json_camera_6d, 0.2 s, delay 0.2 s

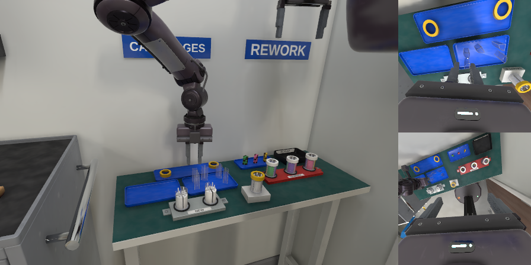R 287 -283 625, -2 94 34, 100 -1 8, 110. L -17 92 730, -2 94 33, 100 0 7, 26. Base. Camera 439, 2 -94 -34
{"right": {"position": [0.287, -0.283, 0.625], "rotation": [-0.076, -0.340, 0.937, 0.997, -0.012, 0.076], "gripper": 0.110}, "left": {"position": [-0.017, 0.092, 0.730], "rotation": [-0.063, -0.330, 0.942, 0.998, -0.004, 0.065], "gripper": 0.026}, "base": [0.000, 0.000, 0.000]}

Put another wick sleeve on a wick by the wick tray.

{"right": {"position": [0.287, -0.283, 0.624], "rotation": [-0.076, -0.341, 0.937, 0.997, -0.011, 0.076], "gripper": 0.110}, "left": {"position": [-0.014, 0.109, 0.753], "rotation": [-0.138, -0.340, 0.930, 0.990, -0.029, 0.137], "gripper": 0.026}, "base": [0.000, 0.000, 0.000]}
